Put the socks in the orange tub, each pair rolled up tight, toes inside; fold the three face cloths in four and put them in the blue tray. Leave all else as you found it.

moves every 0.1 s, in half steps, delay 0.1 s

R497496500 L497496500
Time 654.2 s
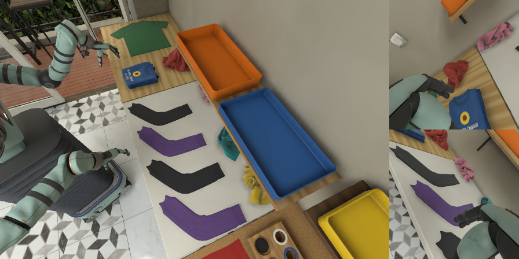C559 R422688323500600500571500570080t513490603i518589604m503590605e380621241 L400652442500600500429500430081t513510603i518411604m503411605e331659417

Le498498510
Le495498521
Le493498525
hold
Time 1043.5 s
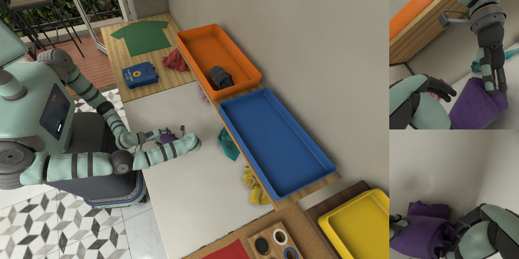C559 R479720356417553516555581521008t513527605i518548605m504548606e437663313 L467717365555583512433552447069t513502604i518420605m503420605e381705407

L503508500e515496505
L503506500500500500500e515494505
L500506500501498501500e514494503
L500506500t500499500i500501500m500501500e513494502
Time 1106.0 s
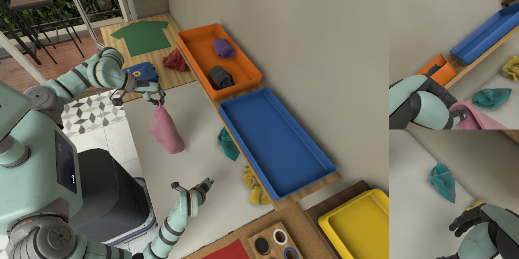C559 R514698298490598514580500560044t512511605i518568606m503568606e459691229 L473633359525596492410521462000t515464603i515451606m504458603e416629416

hold
hold
hold
hold
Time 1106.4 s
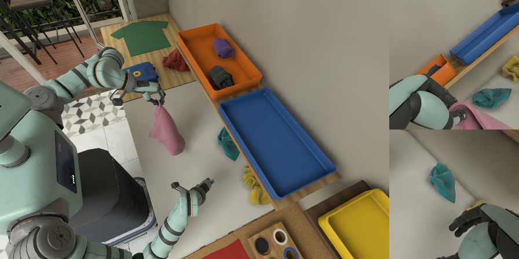C559 R514698298490599514580500560044t512511605i518568606m503568606e459691229 L473633359525596492410521462000t515464603i515451606m504458603e416629416

hold
hold
hold
hold
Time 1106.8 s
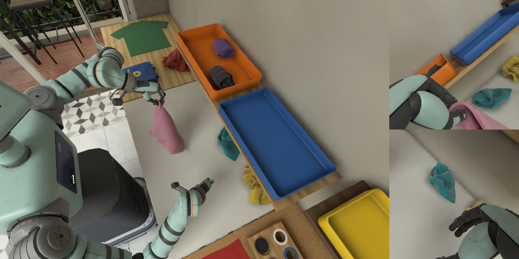C559 R514698298490598514580500560044t512511605i518568606m503568606e459691229 L473633359525596492410521462000t515464603i515451606m504458603e416629416

hold
hold
hold
hold
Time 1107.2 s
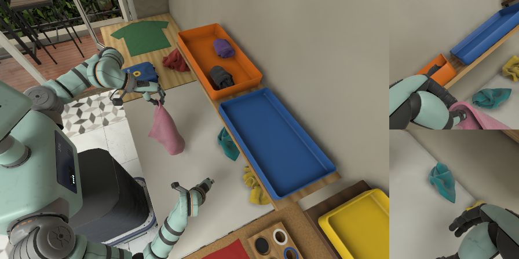C559 R514698298490598514580500560044t512511605i518568606m503568606e459691229 L473633359525596492410521462000t515464603i515451606m504458603e416629416

hold
hold
hold
hold
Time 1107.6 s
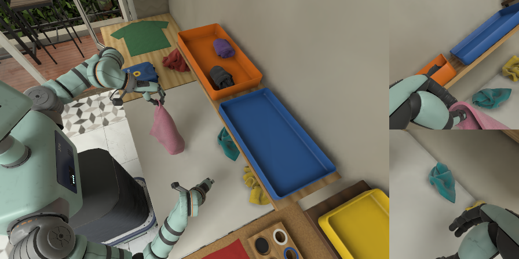C559 R514698298490598514580500560044t512511605i518568606m503568606e459691229 L473633359525596492410521462000t515464603i515451606m504458603e416629416

hold
hold
hold
hold
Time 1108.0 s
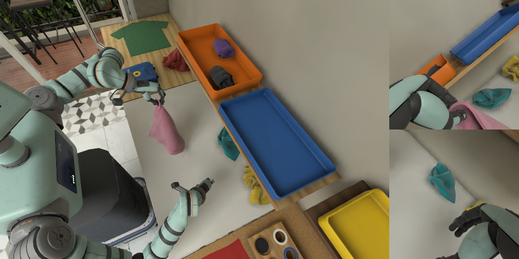C559 R514698298490598514580500560044t512511605i518568606m503568606e459691229 L473633359525596492410521462000t515464603i515451606m504458603e416629416

hold
hold
hold
hold
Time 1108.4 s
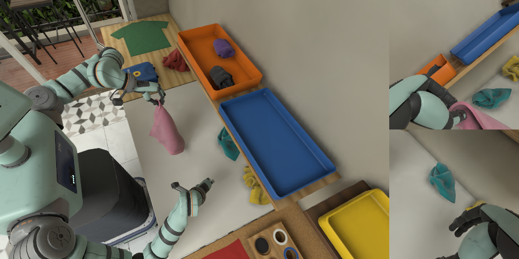C559 R514698298490598514580500560044t512511605i518568606m503568606e459691229 L473633359525596492410521462000t515464603i515451606m504458603e416629416

R476496503510496505500t500502500i500499500m500499500
R454496506519492509500t501507499i500496499m500497499
R447496507522492512500t500503500i500498500m500499500
R446496509522492512500t500507499i500495499m500497499
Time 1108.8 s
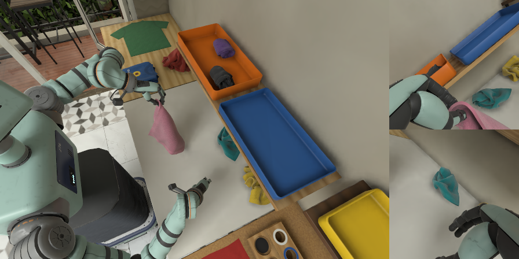C559 R509698299486597520579498562041t513513605i518566605m503567605e456693227 L473633359525596492410521462000t515464603i515451606m504458603e416629416

R446496509524492511500t500498500i500500501m500499500
R449496509525490512500t500499500m500500501e459522497
R449496509523490514500t500497500i500501500m500500501e462522500
R447496510522490512500m500499500e460520498
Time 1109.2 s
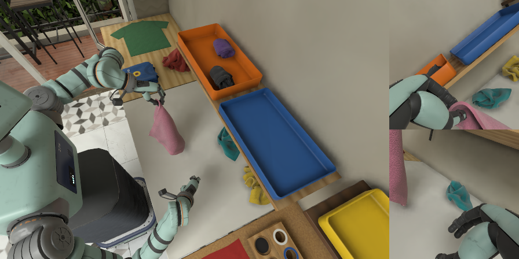C559 R498697302476590536575494566037t513515604i518565606m503565605e448697225 L473633359525596492410521462000t515464603i515451606m504458603e416629416

R444500513522490512500e459520500
R443502517523488514500e457520504
R443502517525486515500e456520508
R444502519523486514500
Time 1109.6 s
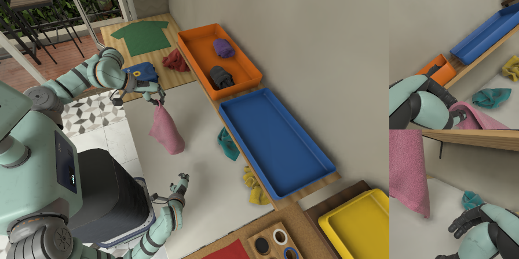C559 R485698306464580548570489570038t513514604i518564605m503565605e438702225 L473633359525596492410521462000t515464603i515451606m504458603e416629416

R442504520522488515500t500501500
R441504519522488515500t500500501
R441504519523486514500t500504500i500497500m500498500
R445502517522486512500t500501500i500499500m500499500
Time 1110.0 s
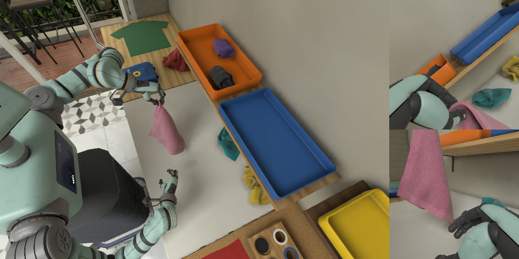C559 R473698310451566557565483574037t513514604i518564605m503565605e428706226 L473633359525596492410521462000t515464603i515451606m504458603e416629416

R467500511514492509500e472508514
Rt500499500
hold
hold
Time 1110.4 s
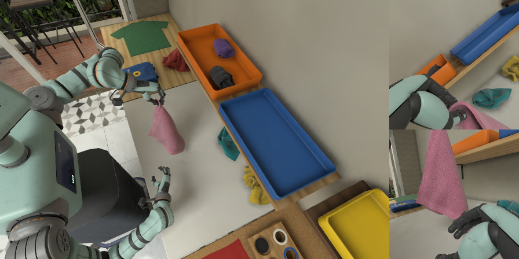C559 R465699313444556561561479576035t513516604i518563605m503563605e421707229 L473633359525596492410521462000t515464603i515451606m504458603e416629415

hold
hold
R499498499
hold
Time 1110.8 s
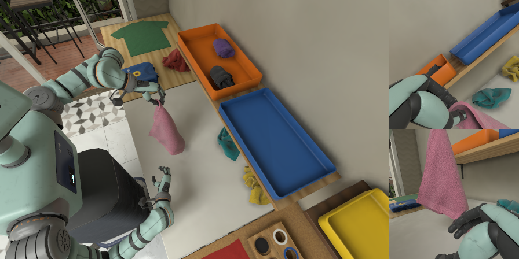C559 R465699313444556560561479576035t513515604i518563605m503563605e422707229 L473633359525596492410521462000t515464603i515451606m504458603e416629415

R499498499
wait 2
R500492503493496490500 L508494503500490500500
R502486509488492478500 L521490508501482499500
R504482513486492475500 L527490508501478499500
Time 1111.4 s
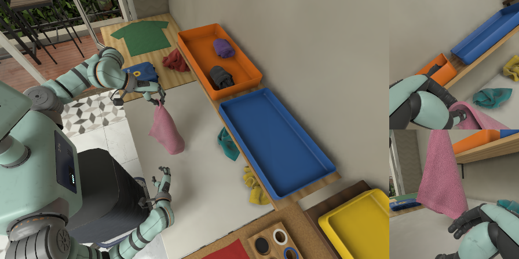C559 R465699313445559559560479577035t513515604i518563605m503563605e423707228 L474632359526596493411521459000t515464603i515451606m504457603e416627415

R502482511486492475500 L527490508501478499500
R502482511486492475500 L525488510500478497500
R502484511483492475500 L524488511500478497500
R502484511483492475500e545488513 L524488511501478499500
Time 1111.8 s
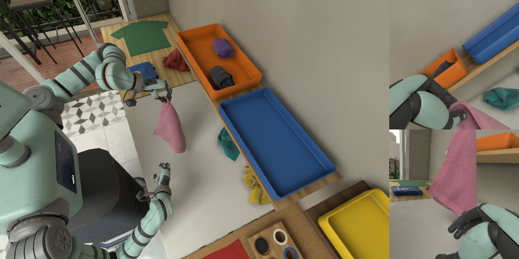C559 R467696315454575548551478583035t513515604i518563605m503563605e432705229 L480631362527596498419522446000t515464603i515451606m504457603e419621412

R502482511486492475500 L525490510501478499500
R502482511486490475500 L527490508501478499500e509466483
R501484510486490475500 L527488508501478499500e511464479
R501484510486492475500 L525488510500478497500e511464476
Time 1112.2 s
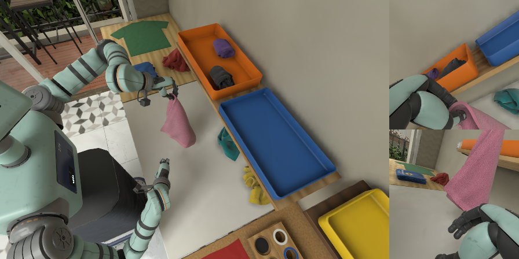C559 R468693318466588535541480589035t513515604i518563605m503563605e442702231 L487629364528596503429522433000t515464603i515451606m504457603e421614408

R501484513486492475500 L524490508500478497500e508464479
R501484513486492475500 L522488510501478499500e512470475
R501484513486492475500 L525488510501478499500
R499484514489490473500 L525488510500478497500e511470471
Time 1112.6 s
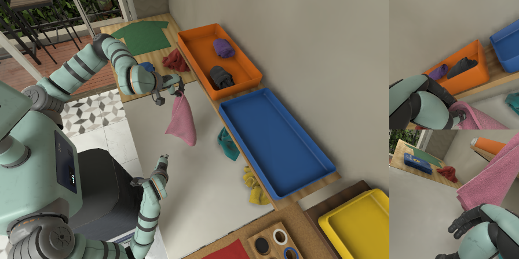C559 R469691320482596523532484594035t513515604i518563605m503563605e451698234 L493627366527596508442523422000t514464603i515451606m504457603e423606403

R496488517493488471500 L524490508500480497500e508472473
R493486520494490470500 L513490505501488499500
R495486521496490469500
R495488521496488469500 L496496501
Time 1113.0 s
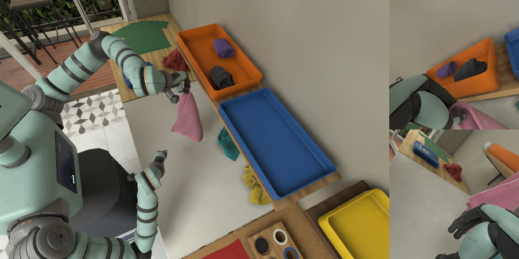C559 R470688323502599515521485597035t513515604i518563605m503563605e456695239 L498626368526596513454524415000t514464603i515451606m504457603e426601398

R492486521494488470500
R493486520496490471500
R496488520497490470500
R496488520496490469500e502498523
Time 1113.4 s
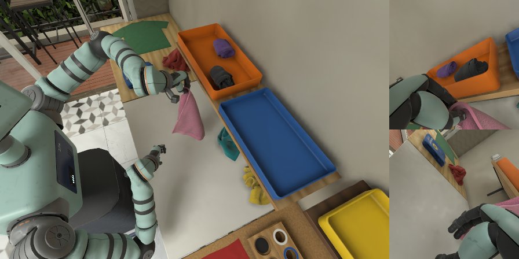C559 R470686328523597512509485599035t513515604i518563605m503563605e459694244 L498626369527595513454524415000t514464603i515451606m504457603e425601398

R495488518494488470500e505498523
R493490520494488470500e508494517
R495490518497490470500e511492515
R495488518497490470500e509492513
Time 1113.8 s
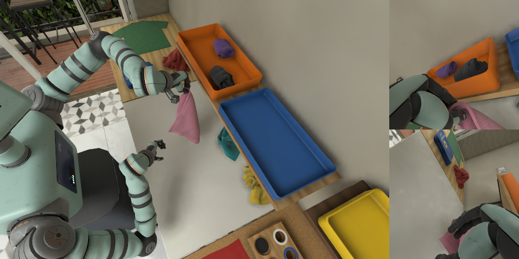C559 R470684332544589511498489599035t513515604i518563605m503563605e460693249 L498626368527595513454524415000t514464603i515451606m504457603e425601398

R495488518496490469500
R496490520494488470500
R496490520494488470500
R495490518497490470500
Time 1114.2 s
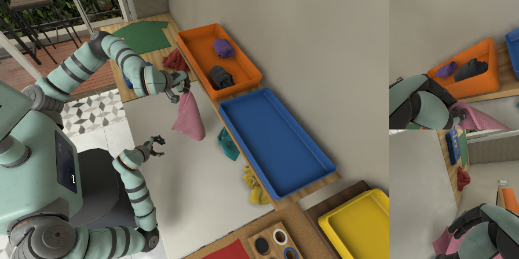C559 R470682337563577512488494599035t513515604i518563605m503563605e463691252 L498626369527595513454524415000t514464603i515451606m504457603e425601398

R496490517497490473500
R498492510498494483500
R499496501499498493500
hold
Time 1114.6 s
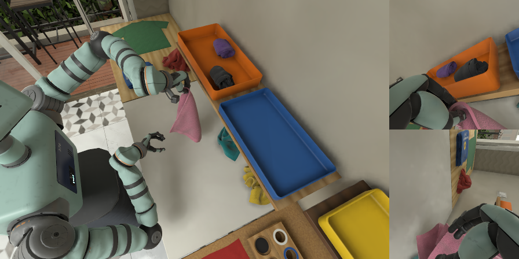C559 R471680340575564515481500598035t513515604i518563605m503563605e465688254 L498626369527595513454524415000t514464603i515451606m504457603e425601398

hold
hold
R497496500
hold
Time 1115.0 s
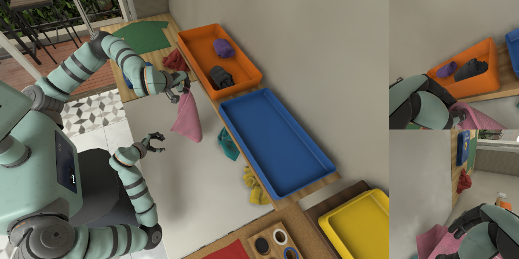C559 R471680340575564515480500598035t513515604i518563605m503563605e465688254 L498626369527595513454524415000t514464603i515451606m504457603e425601398

hold
hold
hold
hold
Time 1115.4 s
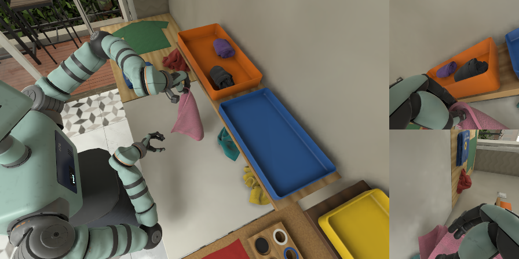C559 R470680340575564515480500598035t513515604i518563605m503563605e465688254 L498626369527595513454524415000t514464603i515451606m504457603e425601398

hold
hold
hold
hold
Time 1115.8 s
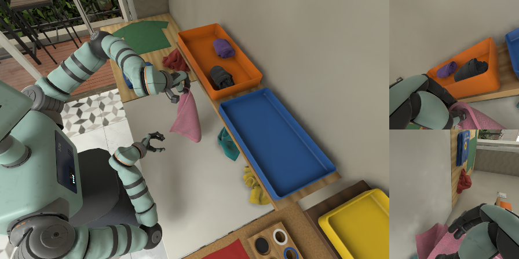C559 R470680340575564515480500598035t513515604i518563605m503563605e465688254 L498626369527595513454524415000t514464603i515451606m504457603e425601398

hold
hold
hold
hold
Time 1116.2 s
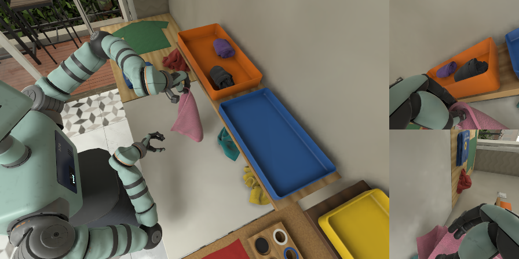C559 R470680340575564515480500598035t513515604i518563605m503563605e465688254 L498626369527595513454524415000t514464603i515451606m504457603e425601398

hold
hold
hold
hold
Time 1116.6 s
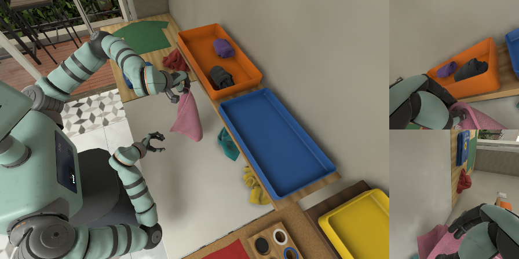C559 R470680340575564515480500598035t513515604i518563605m503563605e465688254 L498626369527595513454524415000t514464603i515451606m504457603e425601398

hold
hold
hold
hold
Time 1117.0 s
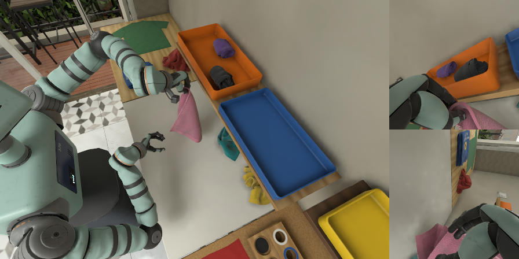C559 R470680340575564515480500598035t513515604i518563605m503563605e465688254 L498626369527595513454524415000t514464603i515451606m504457603e425601398

hold
hold
hold
hold
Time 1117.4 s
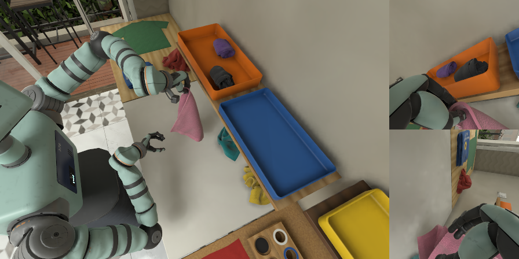C559 R470680340575564515480500598035t513515604i518563605m503563605e465688254 L498626369527595513454524415000t514464603i515451606m504457603e425601398

hold
hold
hold
hold
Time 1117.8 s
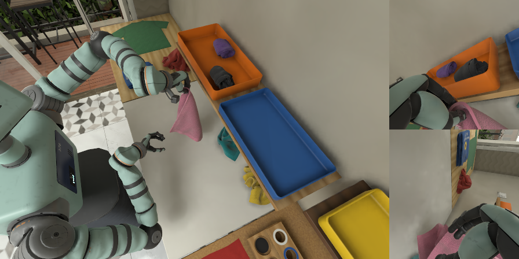C559 R470680340575564515480500598035t513515604i518563605m503563605e465688254 L498626369527595513454524415000t514464603i515451606m504457603e425601398

hold
hold
hold
hold
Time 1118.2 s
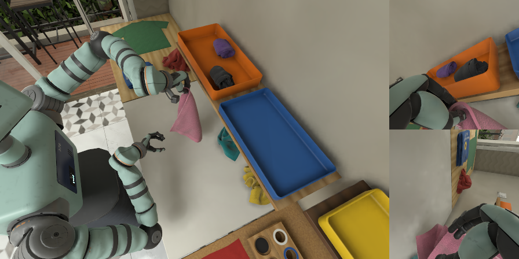C559 R470680340575564515480500598035t513515604i518563605m503563605e465688254 L498626369527595513454524415000t514464603i515451606m504457603e425601398

hold
hold
hold
hold
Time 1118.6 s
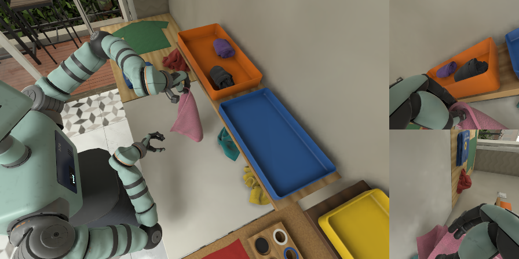C559 R470680340575564515480500598035t513515604i518563605m503563605e465688254 L498626369527595513454524415000t514464603i515451606m504457603e425601398

hold
hold
hold
hold
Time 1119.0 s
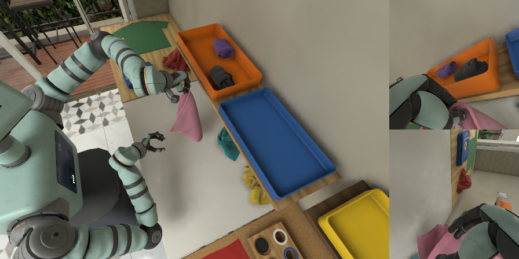C559 R470680340575564515480500598035t513515604i518563605m503563605e465688254 L498626369527595513454524415000t514464603i515451606m504457603e425601398

hold
hold
hold
hold
R501494518502496493500t500501500
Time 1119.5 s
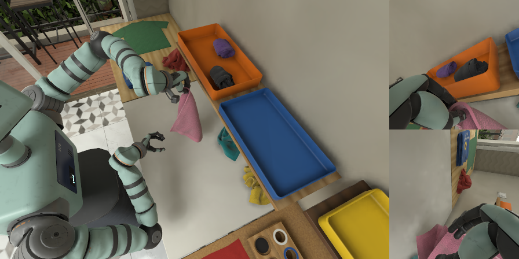C559 R470680340575564515480500598035t513515604i518563605m503563605e465688254 L498626369527595513454524415000t514464603i515451606m504457603e425601398

R500490538505494485500t500505500i500497500m500498500
R501488545505492482500t500502500i500498500
R501488545504492480500t500503500
R501490545505492482500t501508498i500495499m500497499
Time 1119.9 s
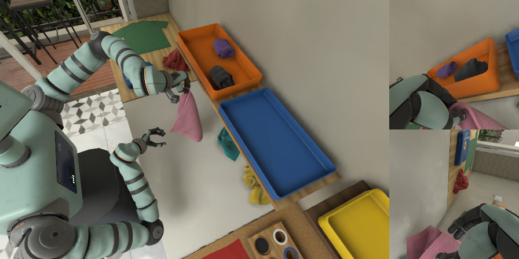C559 R471679347580557519477500597031t513518604i518561605m504562605e467686257 L498626369527595513454524415000t514464603i515451606m504457603e425601398

R501490543505492482500t500501500i500499500m500499500
R509496527503494489500t500506499i500496500m500498500
R516504512t499497501i500501501
R521508505
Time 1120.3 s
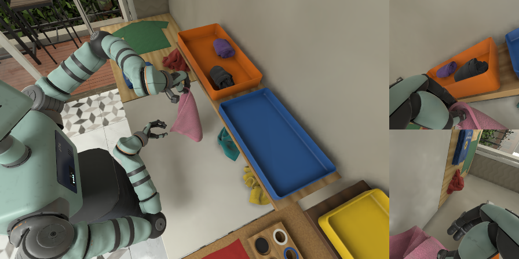C559 R473677356585546525472501596025t513522604i518559605m504560605e469683262 L498626369527595513454524415000t514464603i515451606m504457603e425601398

R522510504
R521510505t500498500
R520508507501500499500
R521508505
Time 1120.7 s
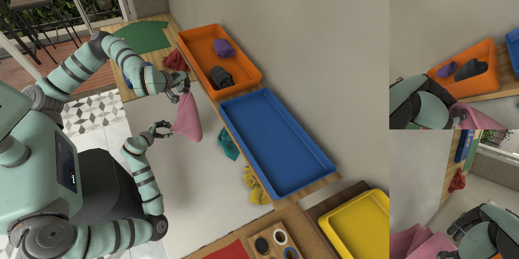C559 R478680358585546525472500596027t512520604i518559606m504559605e471681260 L498626369527595513454524415000t514464603i515451606m504457603e425601398

R520508504
R510504502
hold
hold
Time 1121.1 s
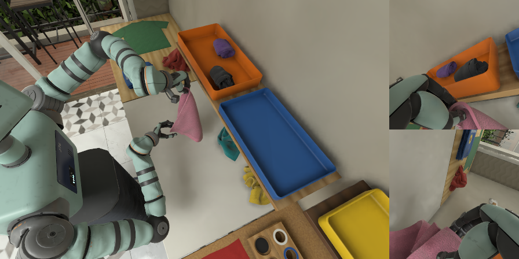C559 R482682359585545525472500596028t512519604i518559606m504559605e472680259 L498626369527595513454524415000t514464603i515451606m504457603e425601398

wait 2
Rt500502500i500498500
R499498501t501508499i500494499m500498500
R497498503t500504500i500496500m500496500
Rt500505499i500496499m500498500
R499496501t500499500i500499500m500499500
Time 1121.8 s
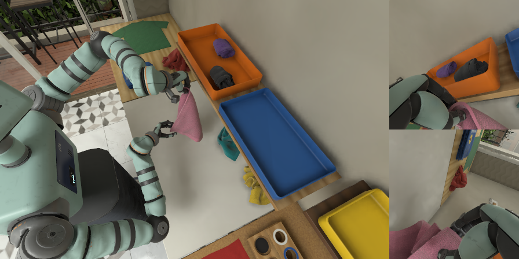C559 R482682359585545525472500596020t513524604i518555605m504557605e472680259 L498626369527595513454524415000t514464603i515451606m504457603e425601398

R499496501t500502500i500496500m500495500
Rt500502501
R497498500i500496500
R497498503t500503500i500496500m500495500
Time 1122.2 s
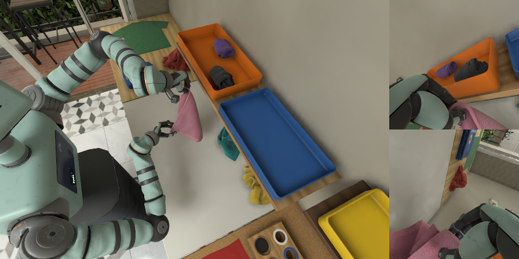C559 R482682360585545525472500596015t513525604i518552605m504553605e472680260 L498626369527595513454524415000t514464603i515451606m504457603e425601398

Rt500505500i500495500m500495500
Ri500495500m500495500
R497498500t500504500i500495500m500495500
Rt500504500i500495500m500495500
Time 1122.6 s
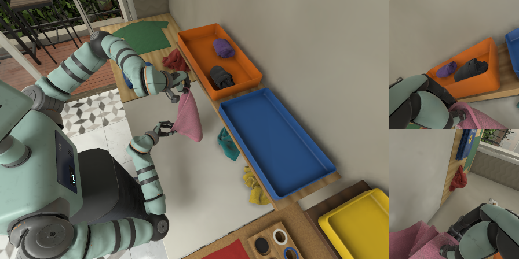C559 R482682360585545525472500596005t513529604i518547605m504548605e472680260 L498626369527595513454524415000t514464603i515451606m504457603e425601398

Rt500505500i500495500m500495500
Rt500506500i500494499m500495500
Ri499493498m500494500
Rt500510497i499492497m500496498
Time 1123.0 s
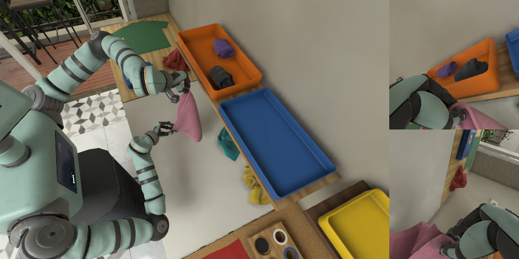C559 R482682360585545525472500596002t513530606i519545606m503543606e472680260 L498626369527595513454524415000t514464603i515451606m504457603e425601398

Rt501520493i498486495m500493496
Rt502528488i497481491m501490494
Rt502528488
hold
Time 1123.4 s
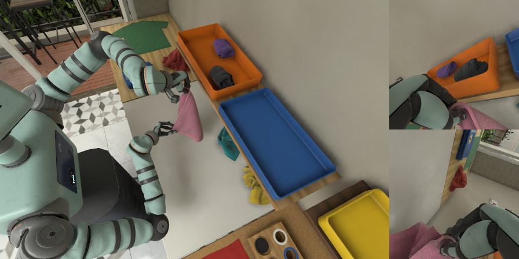C559 R482682360585545525472500596000t512531606i521543606m503542606e472680260 L498626369527595513454524415000t514464603i515451606m504457603e425601398

hold
hold
hold
hold
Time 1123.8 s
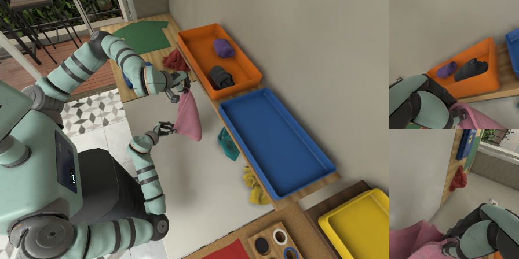C559 R482682360585545525472500596000t510532605i519542606m504542606e472680260 L498626369527595513454524415000t514464603i515451606m504457603e425601398

hold
hold
hold
hold
